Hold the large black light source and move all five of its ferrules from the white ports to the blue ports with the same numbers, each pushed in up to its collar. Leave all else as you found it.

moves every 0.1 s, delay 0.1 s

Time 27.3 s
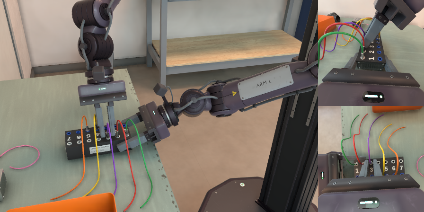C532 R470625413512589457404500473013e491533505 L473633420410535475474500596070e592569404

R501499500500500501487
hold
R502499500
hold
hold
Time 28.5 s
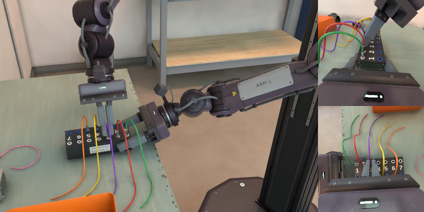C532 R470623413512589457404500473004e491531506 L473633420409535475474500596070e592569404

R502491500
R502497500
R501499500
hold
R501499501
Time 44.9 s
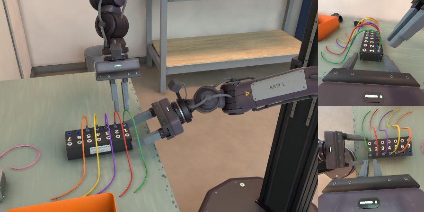C532 R477618434510591460404499474013e493527528 L484631422409535475474500596079e600572399

R495467522500500500540 L528490506
R497474516501500499540 L521489504
R499484507500500499540 L512493502
R500495501500500500540
R501500500500500500540 L501499500
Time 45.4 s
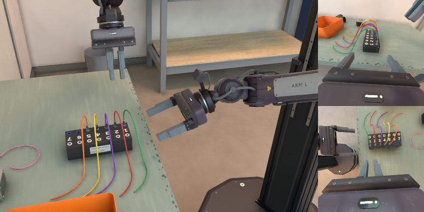C532 R474603445511591460403500474023e495518538 L497626426410535475474500596100e609573394

R501500500500500500532
hold
hold
hold
hold
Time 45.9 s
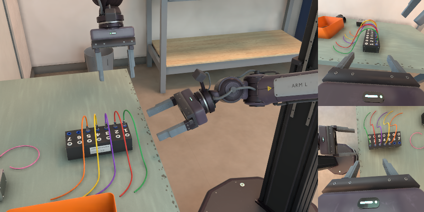C532 R474603445511591460403500474069e495518538 L497626426410535475474500596100e609573394

hold
hold
hold
hold
hold
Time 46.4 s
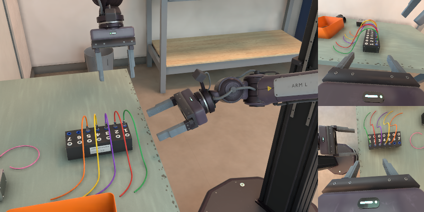C532 R474603445511591460403500474069e495519538 L497626426410535475474500596100e609573394

hold
hold
hold
hold
hold
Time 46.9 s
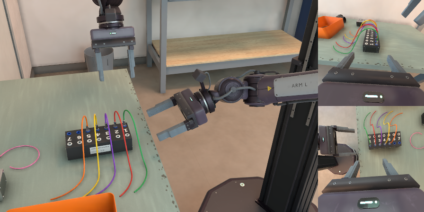C532 R474603445511591460403500474069e495519538 L497626426410535475474500596100e609573394

done
